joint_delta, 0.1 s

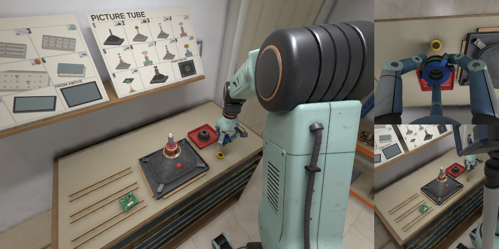R joints 33 13 109 7 49 -94, 361 -234 134, 0 0 -100, 54 84 0, 40, tips 0 -28 147, 24 14 147, -24 13 147. Torso joints 207. Base. Camera 47 165 662, 63 -40 -67, -54 -84 0

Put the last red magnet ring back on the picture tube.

R494458466492577518485t500503499i495497499m505497498
